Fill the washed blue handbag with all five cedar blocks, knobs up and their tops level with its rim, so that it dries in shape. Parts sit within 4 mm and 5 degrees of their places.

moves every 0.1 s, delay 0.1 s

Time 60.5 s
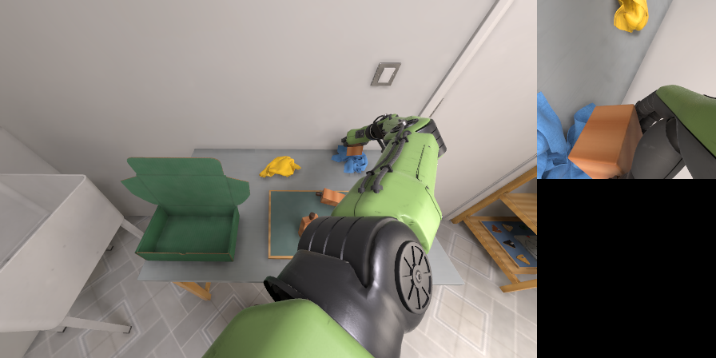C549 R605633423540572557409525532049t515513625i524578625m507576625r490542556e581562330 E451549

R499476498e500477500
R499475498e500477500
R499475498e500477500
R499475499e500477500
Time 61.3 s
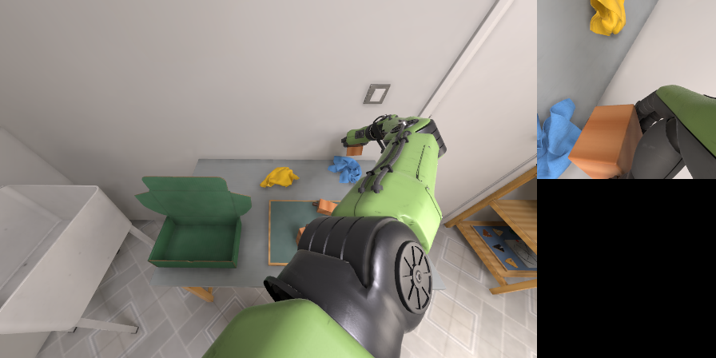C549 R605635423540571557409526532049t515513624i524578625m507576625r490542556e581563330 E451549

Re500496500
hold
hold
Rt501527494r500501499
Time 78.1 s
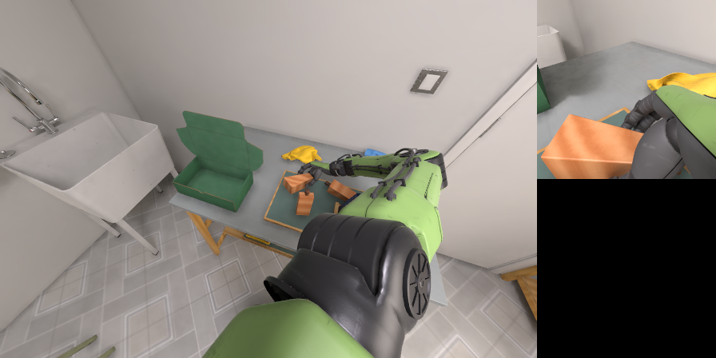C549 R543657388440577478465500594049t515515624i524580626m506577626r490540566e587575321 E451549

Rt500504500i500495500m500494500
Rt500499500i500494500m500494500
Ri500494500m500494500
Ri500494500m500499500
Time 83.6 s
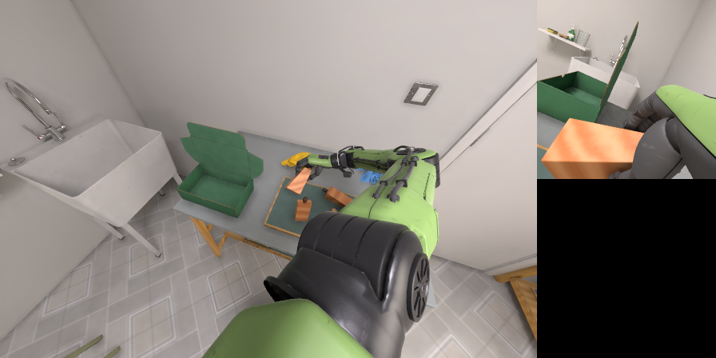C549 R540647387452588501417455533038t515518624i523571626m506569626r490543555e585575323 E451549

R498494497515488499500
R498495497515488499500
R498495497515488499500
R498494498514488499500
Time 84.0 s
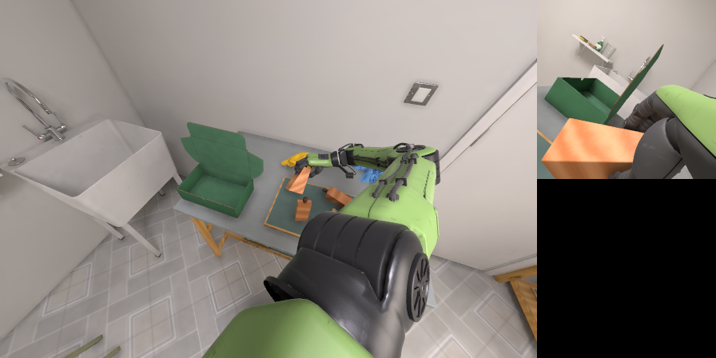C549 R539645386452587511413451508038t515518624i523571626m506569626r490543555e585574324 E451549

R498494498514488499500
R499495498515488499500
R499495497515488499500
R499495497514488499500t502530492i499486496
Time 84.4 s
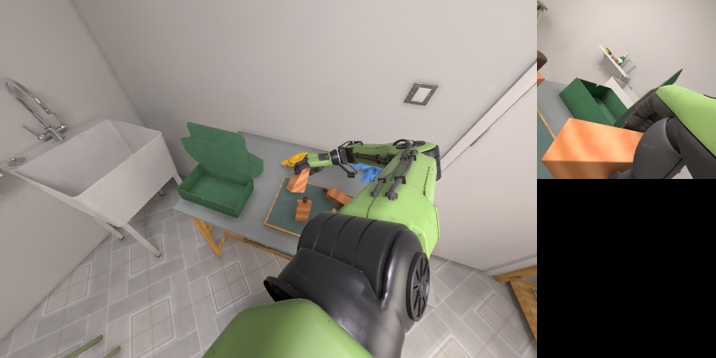C549 R539643386451584522413454482038t515518624i523571626m506569626r490543555e584571325 E451549

R499495498514488498500
R499495498515488498500
R498494498515488499500
R499494498514488499500
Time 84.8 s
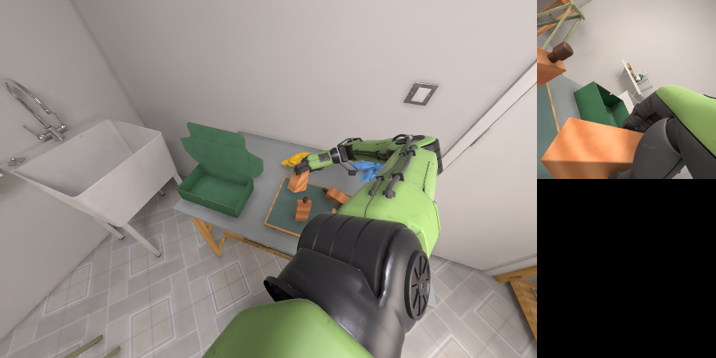C549 R538641385448580530418462458038t514518624i523571625m506569626r490543555e584568327 E451549

R499495498514487499500
R499495498514487499500
R498495499514487500500
R498494499514488500500
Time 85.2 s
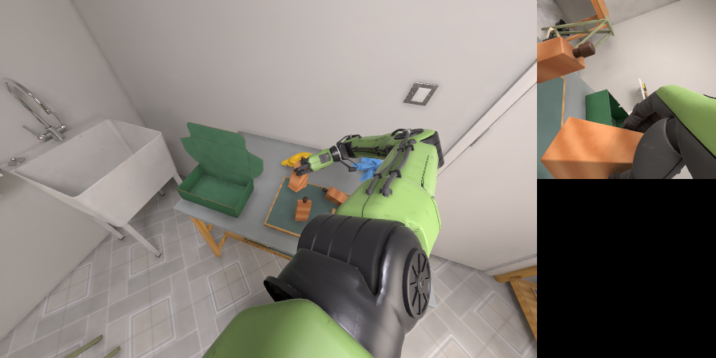C549 R537639385443574536427475437038t514518624i523571625m506569626r490543555e582565329 E451549

R499495498511490500500
R499496498508493500500
R499498499504496500500
hold
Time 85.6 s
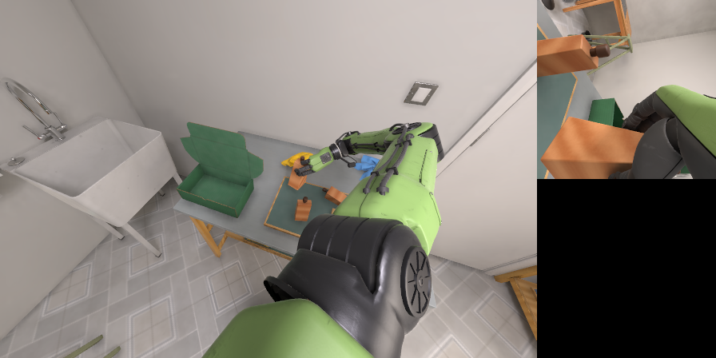C549 R537637385438568539436484425038t514518624i523571625m506569626r490543555e582563330 E451549

hold
hold
R500502500
R500508500e500507500
R500516500e500516500
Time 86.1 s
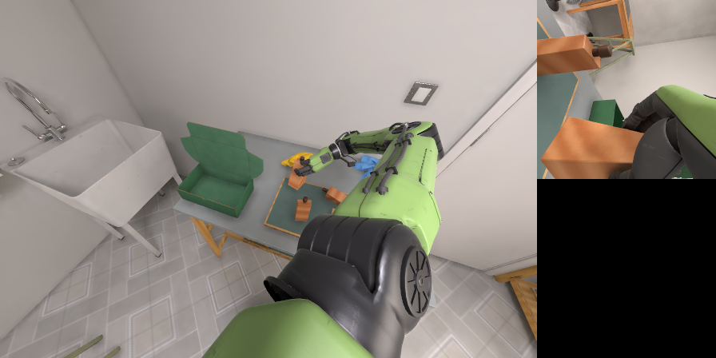C549 R537637385438568539437485424038t514518624i523571625m506569626r490543555e581564330 E451549

R500523500e500522499
R500528500e501525499
R500528501e501524499
R500526501500500500500e501524499
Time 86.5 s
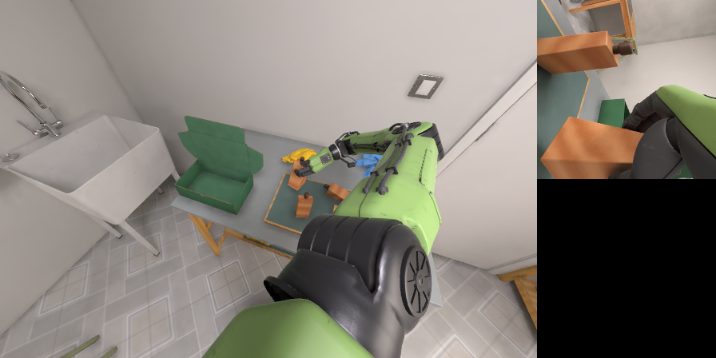C549 R537638384438568539436485424038t514518624i523571625m506569626r490543555e582565330 E451549

R500523501e500523500
R500517501e499521501
R500508501e499512501
hold
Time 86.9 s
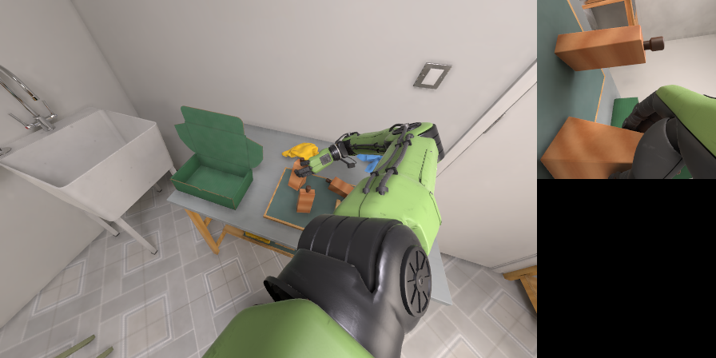C549 R537637385438568539436485424038t514518624i523571625m506570626r490543555e581564330 E451549

hold
hold
hold
R499501499t502526493i499488497m500488495
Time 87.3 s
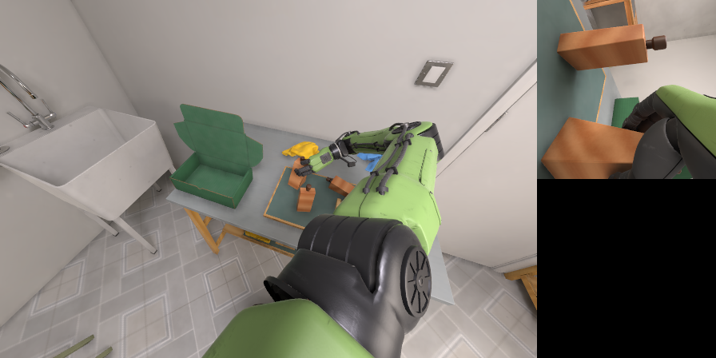C549 R537637385438568539436485424038t514518624i523571625m506569626r490543555e581563330 E451549

Rt500511498i500495499m500495498
Rt500499500i500501500m500501500
Rt500499500i500502500m500502500
Rt500498500i500503500m500503500
Rt500497500i500504500m500504500
R500500500t501492500i500510500m500512500r500499504
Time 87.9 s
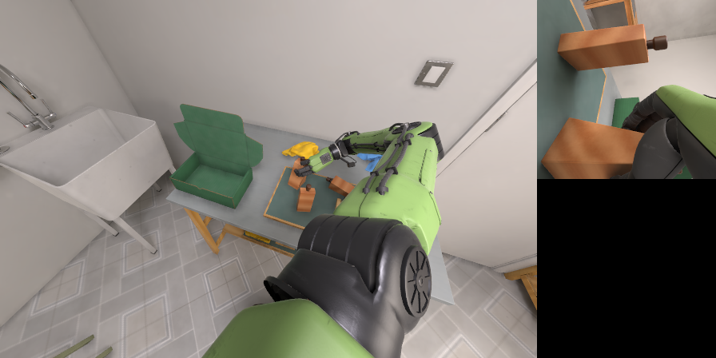C549 R537637385438568539436485424044t514514624i523574625m506572626r490543555e582563330 E451549

Rt501494500r500498506
Rt501498500r500499506
Rr500499506
Rr500499505
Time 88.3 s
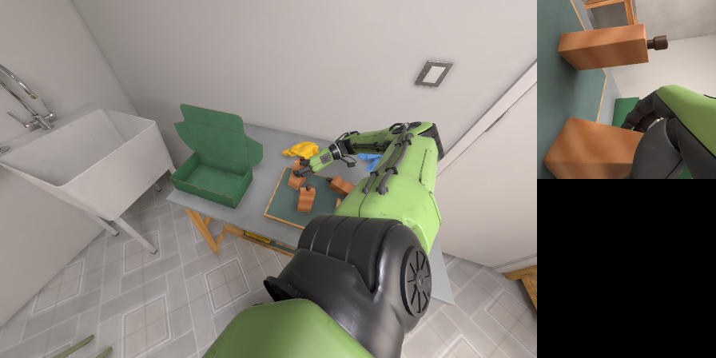C549 R537637385438568539436485424059t515509624i523583625m506584626r490541562e582563330 E451549

hold
hold
R500498500r500500501
R500494500e500494500
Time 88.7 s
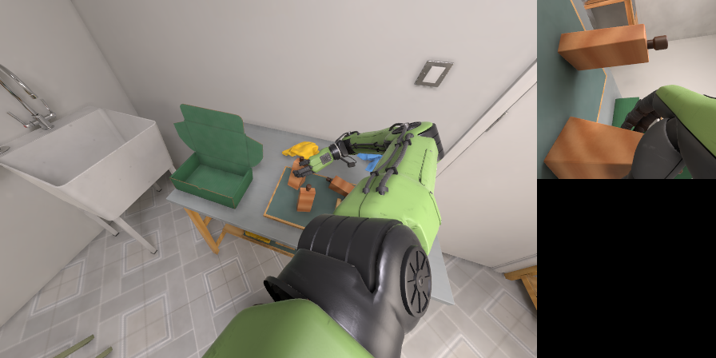C549 R537637385438568539436485424059t515510624i523583625m506584626r490540566e582563330 E451549

R500486500e500486500
R499478499e500479500
R499472499e499476501
R499470499e499475501
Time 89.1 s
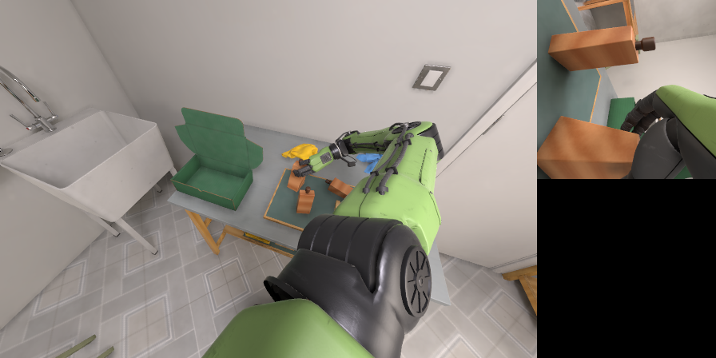C549 R537637385438568539436485424059t515510624i523583625m506584626r490540566e581562330 E451549

R500473499e499476501
R500476498e500477500
R500476498e500477500
R500476498e500477500
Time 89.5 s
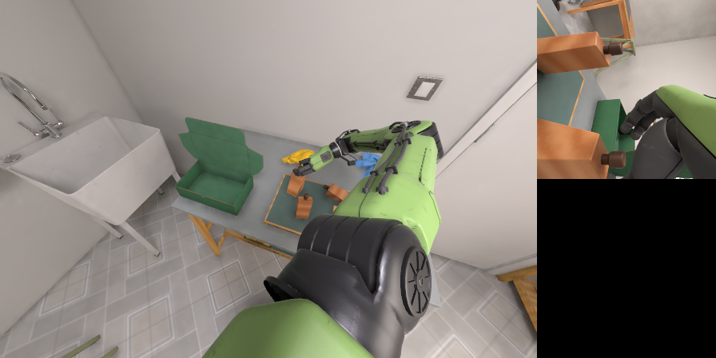C549 R537636385437568538437484424059t515510624i523583625m506584626r490540566e581562330 E451549

R500479499e500478500
R500486499e501482499
hold
R500499499
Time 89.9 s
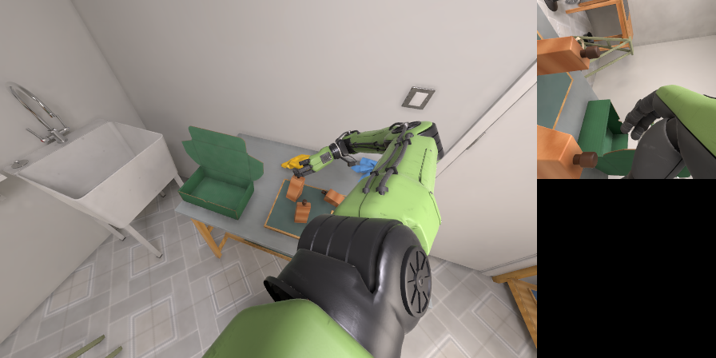C549 R537637385438568539436485424059t515510624i523583625m506584626r490540566e582563330 E451549

hold
hold
hold
R499499501495502495500t500506500i500494500m500494500
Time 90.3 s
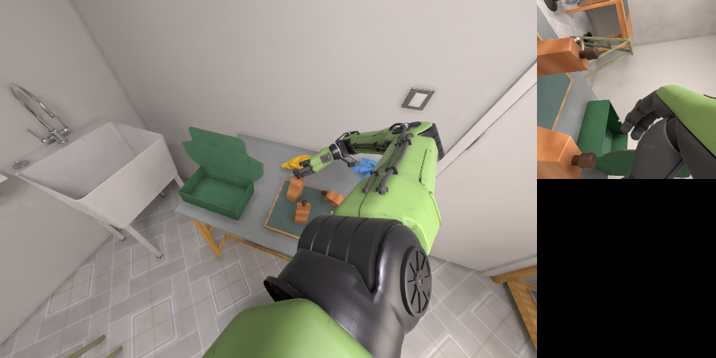C549 R537637385438568539436485424059t515510624i523583625m506584626r490540566e581563330 E451549

R498499503490504490500t500503500i500496500m500495500
R497498503488505488500t501508499i500496500m500496499r500500499
R497499503488505488500t500502500i500497500m500497500r499500500
R498499503488506488500t500504500i500495500m500495500r500500501
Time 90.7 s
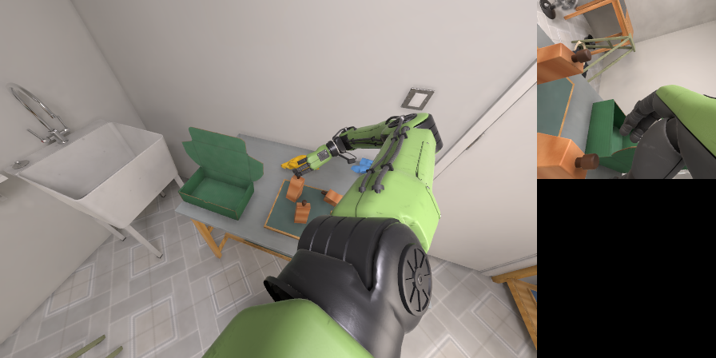C549 R537638386449580532430484430048t515516624i523579625m506578625r490540566e578558334 E451549

R498499503488506488500t500504500i500495500r500500501
R498499503488507488500t500504500i500496500m500496500
R497500503489507487500t500501500i500499500m500499500
R497500503490507487500t500511498i500494499m500494498r500500498
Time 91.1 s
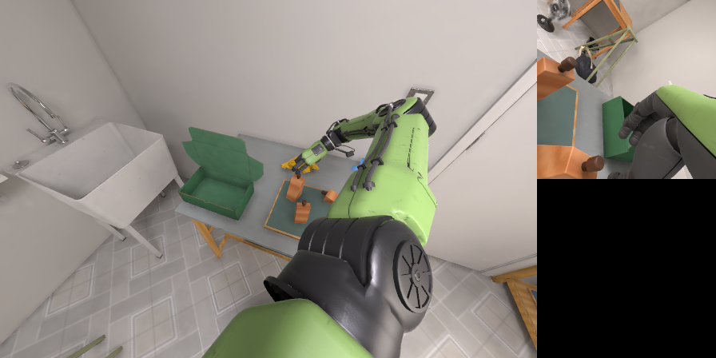C549 R536638386467592521421485440039t515519624i523573625m506573625r490540567e572552338 E451549

R497499502490508488500t500502500i500499500m500499500r500500499
R498499503490509488500t500505499i500497499m500497499
R498500503491509487500t500496501i500502501m500502501r500500501
R498500503491509487500
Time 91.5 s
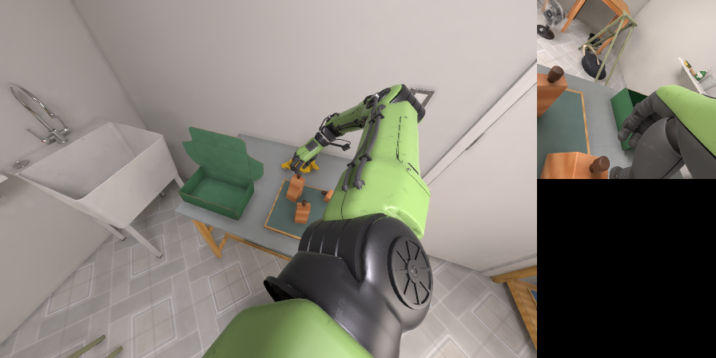C549 R536638387486599509413492451031t515525623i523570625m506570625r490540565e565548342 E451549

R497500503492508488500
R498500502495505493500i500501500
hold
R501500500500501500500
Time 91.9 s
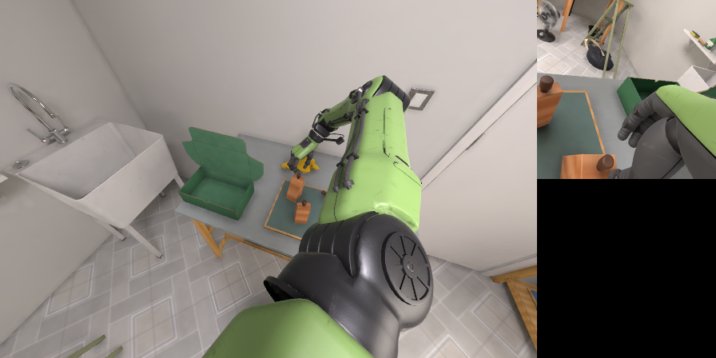C549 R536638388500600500408500460036t515521624i523572626m506572625r490540566e560547344 E451549

hold
hold
hold
hold
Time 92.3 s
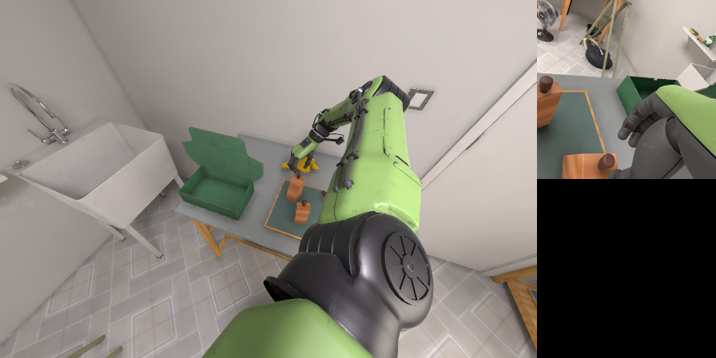C549 R536638388500600500408500461036t515521624i523572626m506572625r490540566e560547344 E451549

R499499499
hold
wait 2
R499502500
R500509500e499509500
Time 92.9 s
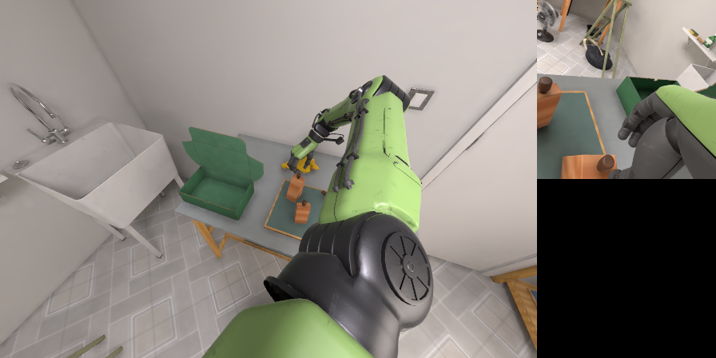C549 R536638388500600501408500461036t515521624i523572626m506572625r490540566e560547344 E451549

R500517500e499518500
R500521500e499523500
R500519501e499520500
R500513500e499514500
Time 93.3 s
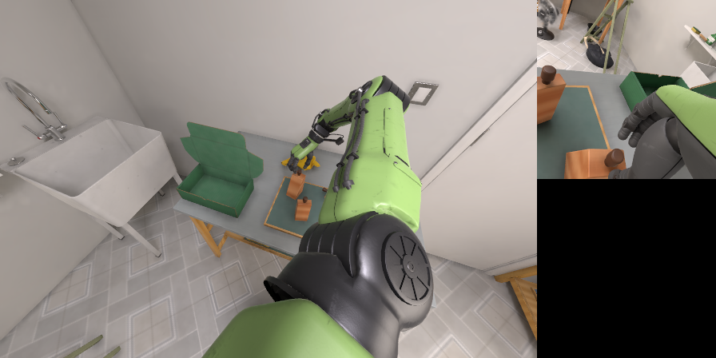C549 R536638388500600500408500461036t515521624i523572626m506572625r490540566e560547344 E451549

hold
hold
hold
hold
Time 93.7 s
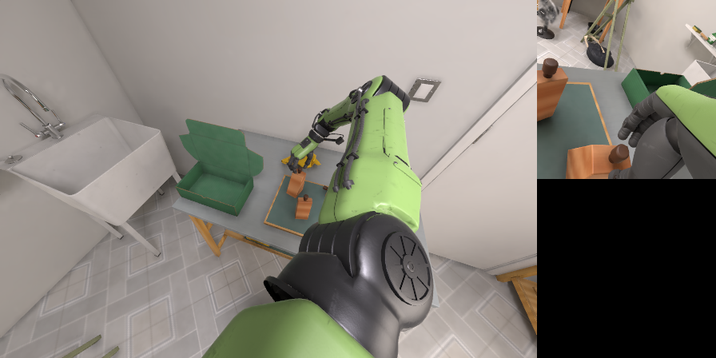C549 R536638388500600500408500461036t515521624i523572626m506572625r490540566e560547344 E451549

R500500500
Rt500502500i500498500m500499500
R500501498t501511498i500494499m500495499r500500498
R501501498t500502500i500498500m500499500r500500499
Rt500511498i500494499m500494499r500500499
Rt499498501i500499500m500499500r500500501
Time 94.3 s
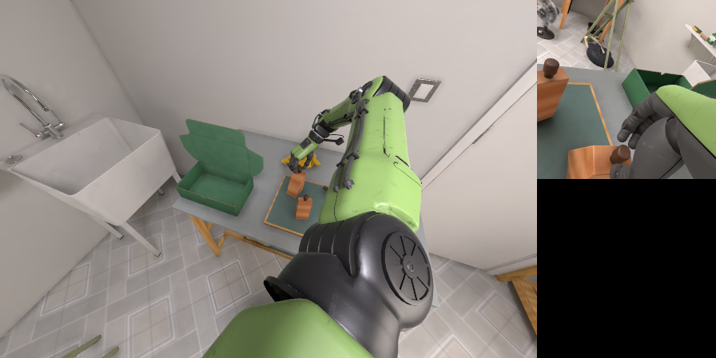C549 R536639387500600500408500461027t516527624i524569625m506569625r490540565e560547344 E451549

Rt500504499i500497499m500497499r500501500
Rt500495501i500501501m500501501r500500501
Rt500502501i500497501m500497501
Rm500497501
Rt500504500i500494500m500495500
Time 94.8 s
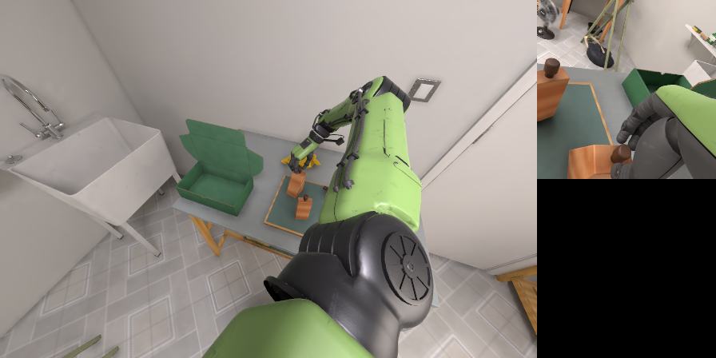C549 R536639387500600500408500461022t515529624i524565626m506566626r490540566e560547344 E451549

Rt500505500i500493500m500495500
Rt500505500i500494500m500495500
Rt500504500i500495500m500495500
Rt500499500i500499499m500494500
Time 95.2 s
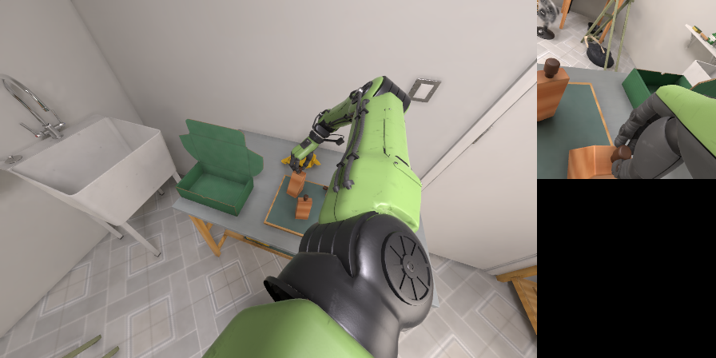C549 R536639387500600500408500461012t515533625i524560626m506560626r490540566e560547344 E451549

R500500500500500500500m500497500
Rt501509497i499494498m500498498r500500499
Rt501515496i499492498m500498498r500500497
Rt501515496i499491498
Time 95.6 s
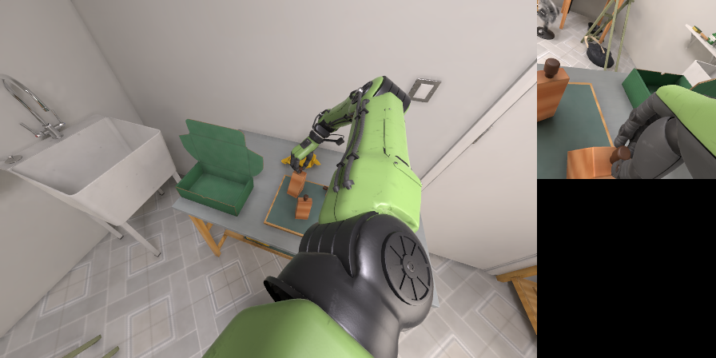C549 R536639387500600500408500461010t515533624i524559626m506557625r490540565e560547344 E451549

Rm500497498r500500497
Ri498491497r500500497
Rm500496498
Rr500500497
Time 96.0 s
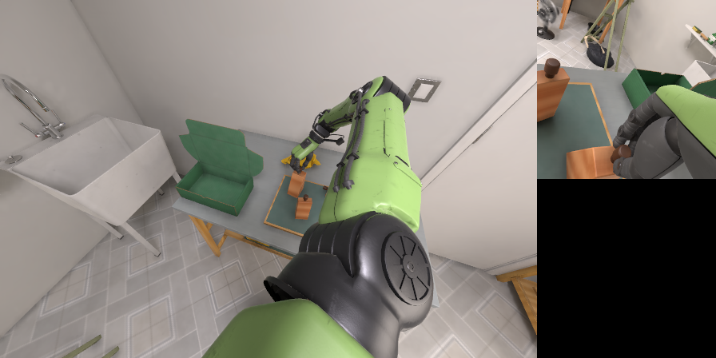C549 R536639387500600500408500461009t514534624i525558626m506557625r490540561e560547344 E451549

hold
R499500499t503512496r500501497
R499499499
R499495500e499495500
